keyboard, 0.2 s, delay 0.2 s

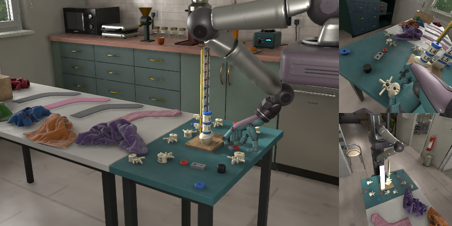R 227 533 1171, -13 94 -32, -90 2 43, 29, tips 16 17 107, 16 77 108, 6 43 75, -10 40 66, -21 39 60. Base. Camera 561, 0 32 95, 100 1 0

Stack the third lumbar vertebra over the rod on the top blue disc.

> f3 x8 index 1 -2 0
